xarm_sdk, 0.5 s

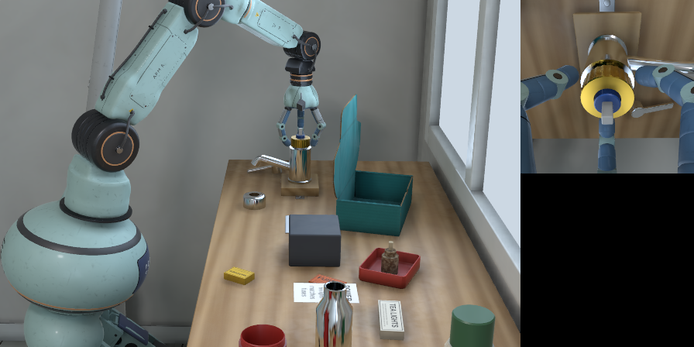R 432 296 140, 1 1 -100, -82 58 0, 61, tips 0 -39 146, 33 19 146, -34 19 146. Base. Camera 225 -1808 749, 5 95 -32, 100 -5 0
arm.set_servo_cartesian([431.9, 295.7, 140.2, -180.0, 0.5, -125.3])
arm.set_gripper_position(363)
arm.move_thumb(0.0, -38.5, 146.1)
arm.move_index(32.7, 19.4, 146.5)
arm.move_middle(-33.6, 18.9, 146.1)
base.move(0.0, 0.0, 0.0)

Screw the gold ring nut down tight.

arm.set_servo_cartesian([431.9, 295.8, 140.1, -179.6, 0.3, -67.3])
arm.set_gripper_position(289)
arm.move_thumb(0.0, -30.5, 146.1)
arm.move_index(25.7, 14.9, 146.5)
arm.move_middle(-26.1, 15.4, 146.1)
base.move(-0.1, -0.1, 0.0)
